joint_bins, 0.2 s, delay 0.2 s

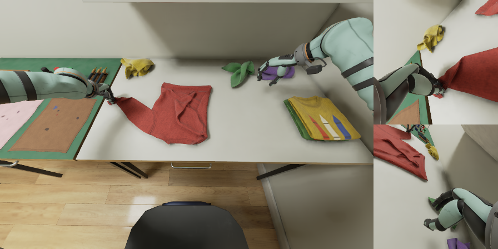R joints 67 68 -30 80 117 -86 0, 635 -316 892, 0 0 -100, 69 72 0, 33, tips 13 16 104, 17 62 106, 3 62 105. L joints 109 81 -114 101 71 -43 82, 617 344 795, 1 0 -100, -99 -10 -1, 0, tips 14 -33 106, 18 -43 106, 4 -36 103. Torso joints 131. Base. Head 0 41. Camera 220 0 1221, 53 0 -85, 0 -100 0

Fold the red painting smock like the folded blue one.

128 128 128 128 128 128 128 104 128 128 128 128 128 128 128 128 128 134 129 129 126 140 123 120 0 128 128 128 128 128 128 128 128 128 128 128 128 128 128 128
